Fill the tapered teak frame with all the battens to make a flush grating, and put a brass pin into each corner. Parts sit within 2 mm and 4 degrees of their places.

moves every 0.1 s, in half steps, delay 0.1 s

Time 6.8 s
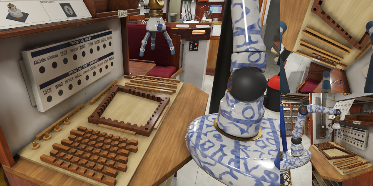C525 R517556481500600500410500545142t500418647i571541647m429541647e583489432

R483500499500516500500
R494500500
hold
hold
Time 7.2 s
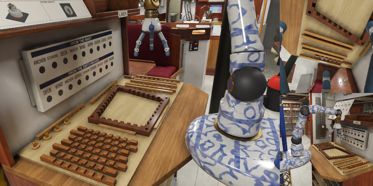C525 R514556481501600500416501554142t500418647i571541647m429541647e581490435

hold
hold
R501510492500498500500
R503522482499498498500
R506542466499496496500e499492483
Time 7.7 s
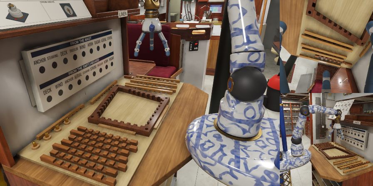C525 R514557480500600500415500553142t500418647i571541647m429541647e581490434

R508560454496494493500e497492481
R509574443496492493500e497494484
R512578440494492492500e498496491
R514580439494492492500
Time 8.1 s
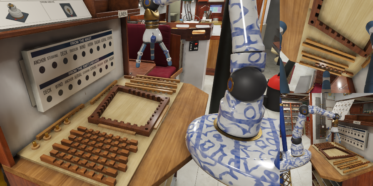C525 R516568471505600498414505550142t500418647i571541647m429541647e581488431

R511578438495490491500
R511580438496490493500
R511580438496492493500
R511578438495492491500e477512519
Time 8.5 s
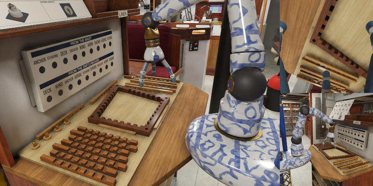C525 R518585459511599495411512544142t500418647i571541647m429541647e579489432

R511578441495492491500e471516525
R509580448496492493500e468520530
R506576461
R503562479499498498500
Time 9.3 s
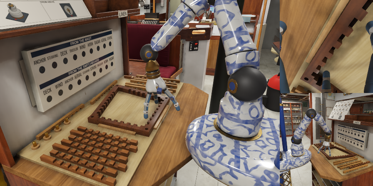C525 R521612444518598493409520538142t500418647i571541647m429541647e569496442

R518498493
R518498493
R518498493
R519500492
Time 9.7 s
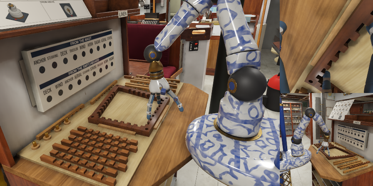C525 R525612442518598493409519538142t500418647i571542646m429543646e572494440

R521500490i500496501m500495501
R523500491i499494502m501494502
R527500488i499493502m501490503
R528498490i498490503m501486504
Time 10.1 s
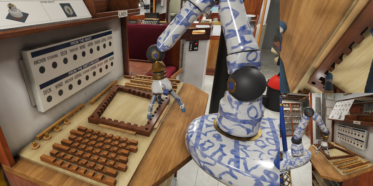C525 R527612441517598493409518538142t500418647i571550644m429551644e573493439

R528500490i498488504m501485504
R525500489i498487503m501485503e506490482
R527500488i498487503m503487503
R527500488i498486503m503486503
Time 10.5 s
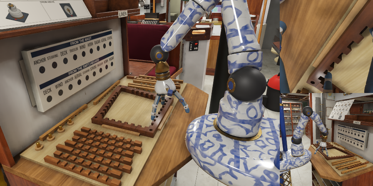C525 R531612439517598493409518537142t500418647i571548645m429547645e575491436

R526500491i498486503m503486503
R516500494i499485503m502486503
R506498498i499485503m501486503
R493498504i498486503
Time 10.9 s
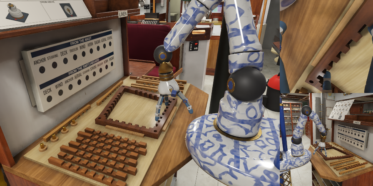C525 R534612438517598493409518538142t500418647i571543646m429542646e576490434

R487500506i498488502m501489502
R490500503m501492501
Ri500493501m500494500
Ri499498501m500499500
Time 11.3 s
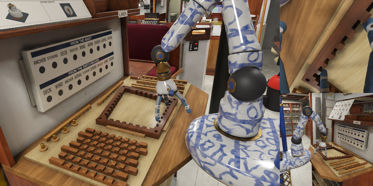C525 R531612439518598493409519538142t500418647i571532648m429532648e575491436

Ri499500500m500502500
R501496502i499502500m500503500
R501482502i500503499m500504499
R499466498500494500500i501504499m500506499
R490452485501474502500i501506499m499507499
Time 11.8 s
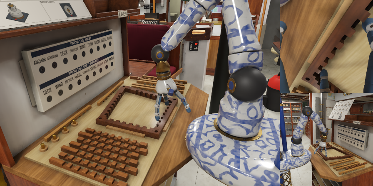C525 R531611439518598493409519538142t500418647i570533648m430534648e576491435

R482444473501452504500i501506499m499505499e512474440
R477440464500438506500e513472426
R476440460500432506500
R476442463500434506500
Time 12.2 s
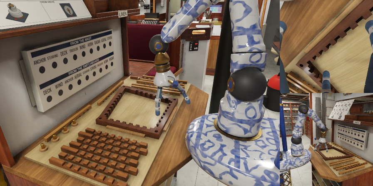C525 R528600435517599499402517510142t500418647i571540647m429540647e579485423

R482448466498440504500e487480346
R482452466495440504500e469496306
R476448460497434505500e485508340
R474438459494430508500e518510406
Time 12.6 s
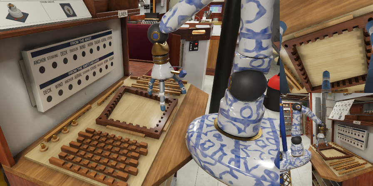C525 R524589427513599505407514466142t500418647i571540647m429541647e576482393

R476436463492428506500e530506449
R475438461494428505500e529504470
R475440461494428502500e528502484
R476440463493428504500e524500498
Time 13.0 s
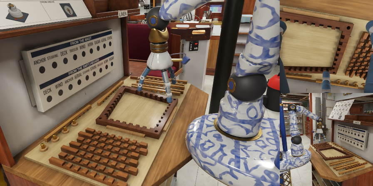C525 R518576419504600507435508424142t500418647i571540647m429541647e581484378

R475438464491428502500e521498506
R473438462493428501500
R475442464493432501500
R480452470493444501500e498500501
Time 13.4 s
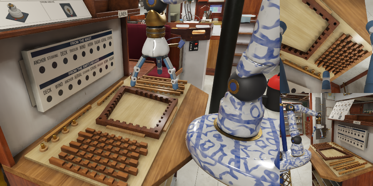C525 R512563411500600504481503402142t500418647i571540647m429541647e586484378

R486466480494460500500e493502495
R491482489497476500500e496500498
R496494495
R500498500
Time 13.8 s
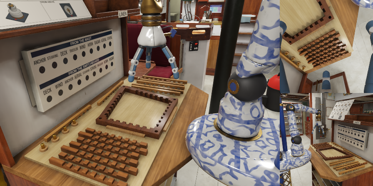C525 R509555406500600501513501401142t500418647i571540647m429541647e585484378

hold
hold
R492510496500504500500t500506500i495498500m505498500
R484522490500508500500t500512500i490495500m510495500
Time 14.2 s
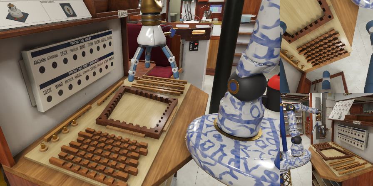C525 R509555406500600500513500401142t500418647i571540647m429541647e585484378

R470542483500512500500t500512500i490495500m510494500
R458558478500516500500t500510500i491495500m509495500
R451566473500520500500t500506500i491495500m509495500
R448564473500522503500t500505500i491495500m510495500e446506684
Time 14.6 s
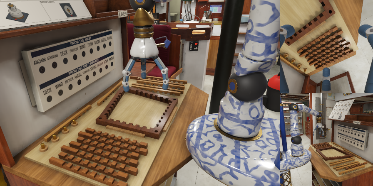C525 R502565402501600501503501400120t500432647i559534647m441534647e581482386

R444564471498522507500t500505500i491495500m509495500
R439576462500522503500t500506500i491495500m509494500
R439580462500524503500t500507500i491494500m509494500
R440582467500524503500t500508500i491494500m510494500e396552554
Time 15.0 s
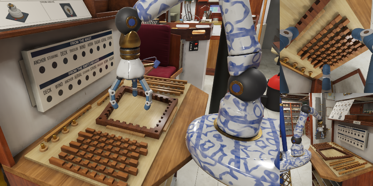C525 R491580395500600500487500401099t500439647i548528647m452528647e566486418

R442580468500524503500t500508500i490494500m510494500e396564554
R440578467500524503500t500508500i490494500m510494500e398574547
R443576467500524503500t500508500i496498500m505498500e405578536
R446572470500522503500t500508500i495498500m504498500e414584531
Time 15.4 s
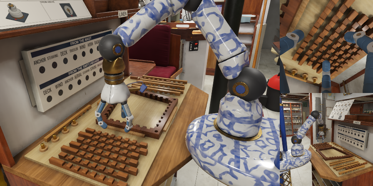C525 R479596388499600500471500404075t500449647i537521647m463521647e544499428

R459560480500516503500t500511500e434578530
R477544488500510503500t500504499i492495498m508495498e457560526
R490524495t500501500i499499500m501499500e477534517
Rt500503500
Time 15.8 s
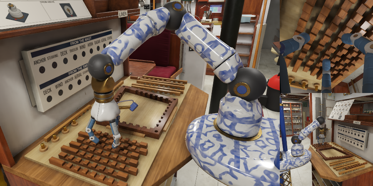C525 R471608384499600500461499408062t500458647i532519646m468518646e530515434

R500502500500500500500
Ri501501500m499501500
Rt500505500i497499500m503499500
Rt500514502
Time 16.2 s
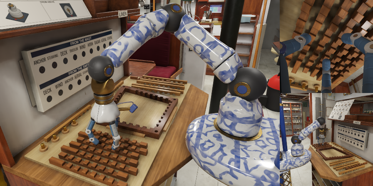C525 R471608384499600500461499408062t500461647i534520647m466519647e529516435

hold
Rt500515501m501499500
Rt500514498
Rt500510498
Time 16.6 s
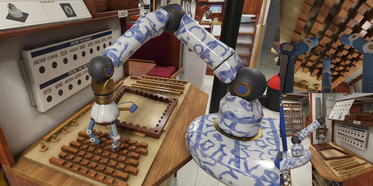C525 R471608384499600500461499408047t500477649i531518647m469518647e529516435

hold
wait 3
Rt500504500i499499500m502499500
hold
hold
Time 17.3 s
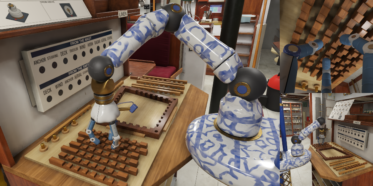C525 R471608384499600500461499408042t500485647i531518647m469518647e529516435

Ri499499500
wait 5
R504502502502500499500
R507504505
R507512505502500499500
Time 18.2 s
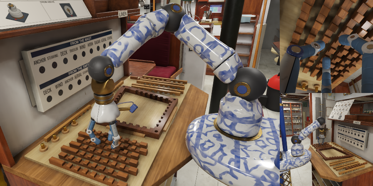C525 R472608384499600500461500408037t500488647i529517647m471517647e529516435

R503520503
R500524500e491520508
R500520500e491522511
R502512506
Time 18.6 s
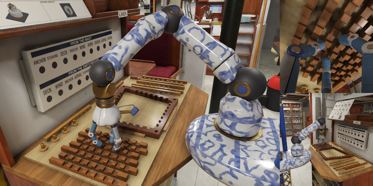C525 R472612385500600501461501408037t500488647i529517647m471517647e528518436

R505504509
R502500506
R500500500m499500500
R498504494
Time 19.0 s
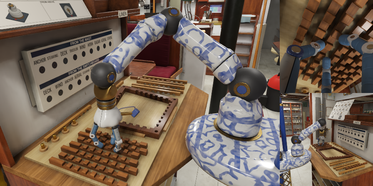C525 R473614386499600501461500408037t500488647i529517647m471517647e528520437

R498508494
R498508494
R499508496e493512504
Rt500501499m501500500
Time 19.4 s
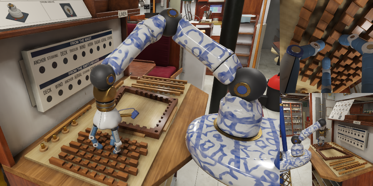C525 R472615385500600501461501408038t500488647i529517647m470517647e527520437

hold
R500500500t500502499
Rt500502499i500500499
Rt500507499i500499499
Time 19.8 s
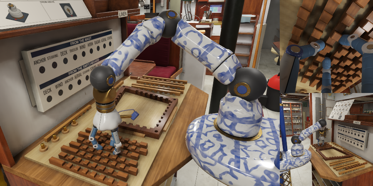C525 R472616385500600501461500408038t500488646i529517647m471517647e526522437

Rt500511499m500499500
Rt500512499m500498499
Rt500513497i500497499m499496499
Ri500494500m500494499
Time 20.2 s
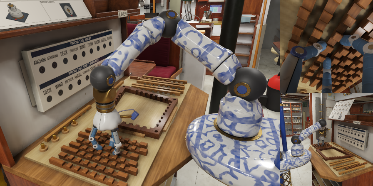C525 R472615385499600501461500408036t500492648i529519646m471519647e526522437

Rt500509494i500491500m500491499
hold
hold
hold
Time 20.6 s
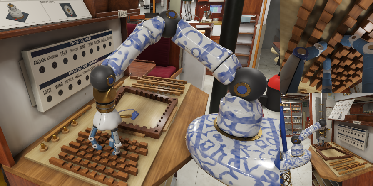C525 R472615385500600501461500408036t500493648i529519647m470519647e526522437

hold
R500482500
R502464506
R513452528
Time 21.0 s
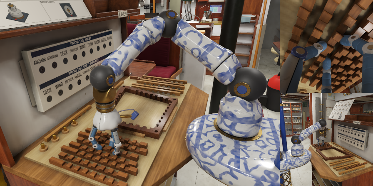C525 R472614385500600501461500408036t500492648i529519647m470518647e526521437

R527452556
R539462580503498500500
R548474593
R550486599503500500500
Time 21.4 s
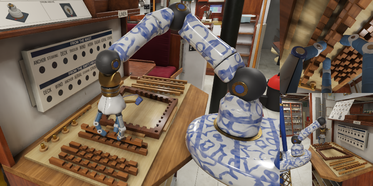C525 R477605395499600501462501408036t500492648i529519647m470518647e536515443

R550494599503500500500
R547502596503498500500
R542508587503498500500
R529518562
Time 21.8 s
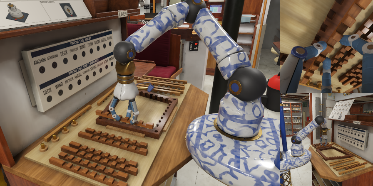C525 R488604415498600503462502407036t500492648i529519647m470518647e553511453

R517522533
R505516512
hold
hold
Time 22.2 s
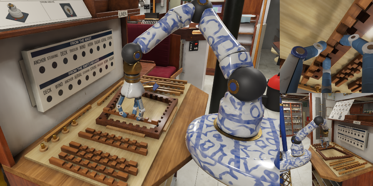C525 R492607424498600503463502407036t500492648i529518647m470518647e559512457

hold
R500502500502500499500
R500506500502502499500
R500508500
R502510499
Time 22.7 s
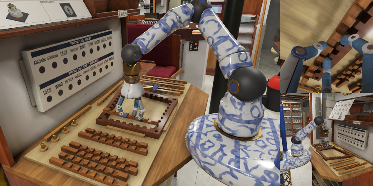C525 R492608424499600504462503407036t500492648i529518647m470518647e558512457

R504508499
R504506499
R503506500500500497500
R500508500498500494500
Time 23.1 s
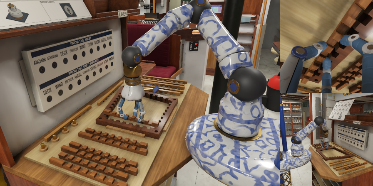C525 R492610424499600504462504408036t500492648i529518647m470518647e558512457

R497512497
R497512497
R499508496
R499502498499500498500
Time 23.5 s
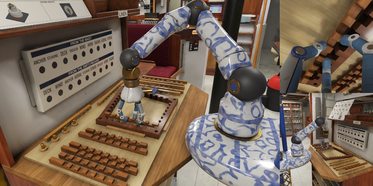C525 R492612424502600503462504408036t500492648i529518647m470518647e555514458

hold
R499500498500500500500
hold
hold
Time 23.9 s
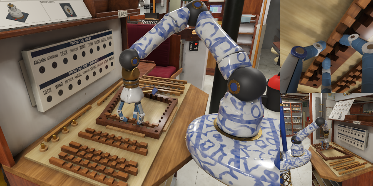C525 R492613424503600503462504408036t500491648i529518647m470517647e555515458

Rt500491500i499500500m501500500
Rt500491498i499500500m500500501
Rt500491498i501500500m499500500
Rt500493499i501500500m499500500
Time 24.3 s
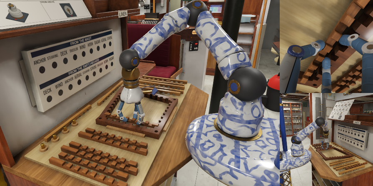C525 R492612423502600503462504407039t500486647i529518647m470517647e555515458

Rt500499501
Rt500502501
Rt500504501i501500500m500501500
Rt500503500
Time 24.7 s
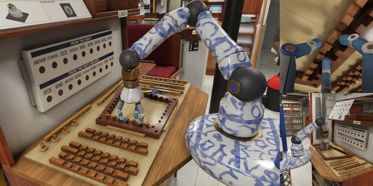C525 R492612423502600503462504408043t500482647i530518647m470517647e555515458

hold
Rm499500500
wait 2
R499486496500506500500
R497474490500516500500
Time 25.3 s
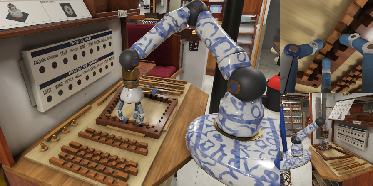C525 R492612423502600503462504408042t500484647i531518647m469517647e555515458

R488474476500538500500
R480480461499558498500
R477484451499572498500
R476486450498576501500
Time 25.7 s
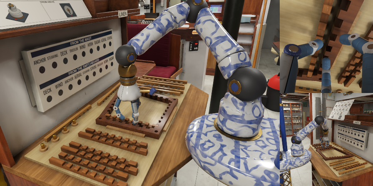C525 R489607417503600502435504424042t500484647i531517647m469517647e553511453

R476490450498578501500
R476492450498578501500
R474492448500578500500
R474492448500578500500
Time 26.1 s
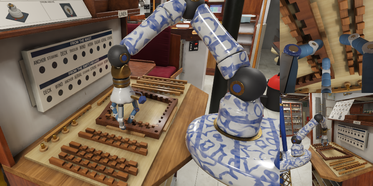C525 R484605407503600500405502470042t500484647i531517647m469517647e547507444

R474494451498578501500
R476496453498578501500e474504475
R477496451501578502500e471514488
R476496450501578502500e468518487
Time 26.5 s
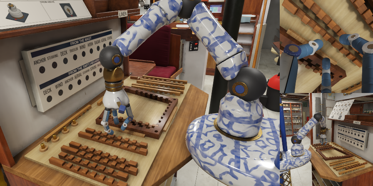C525 R478604397501600499403502525042t500484647i531517647m469517647e541505436

R474496451501578502500e467520489
R476496450500578500500e468520487
R474498451500578503500e462536498
R476498453501574502500e453566522
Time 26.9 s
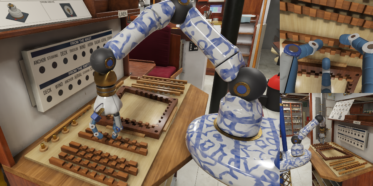C525 R473603386500600499431501573042t500484647i531517647m469517647e534509433

R479498460501564502500e449588535
R483500470501552502500e447614542
R488500479500538503500e447644545
R492500494498522501500e465612533
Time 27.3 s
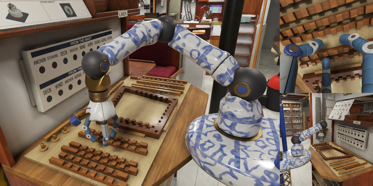C525 R469603378499600500467499594042t500484647i531517647m469517647e524526438

R496500501
hold
hold
hold
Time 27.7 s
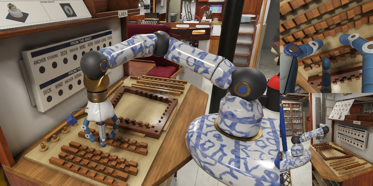C525 R469604377499600500473500596042t500484647i531517647m469517647e519541442

Rt500504500i499499500m502500500
hold
hold
hold
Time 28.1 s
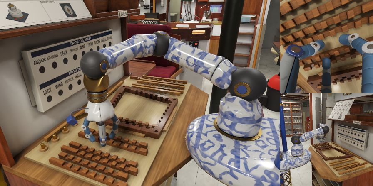C525 R469604377499600500473500596038t500488647i530517647m471517647e519540442

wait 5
R500498500500502500500e497512503
Re497514503
R500500500500502500500
R500500500
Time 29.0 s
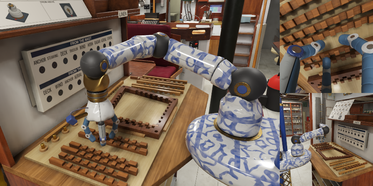C525 R468603377499600500473500596037t500488647i530517647m471517647e519542443

hold
hold
Rt500504500
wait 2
Rt500501499
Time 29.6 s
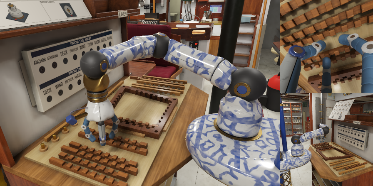C525 R468603377499600500474500597036t500491647i530517647m471517647e519542443

hold
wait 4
R508478501e507478499
R519456504500500497500e518452500
R539438509
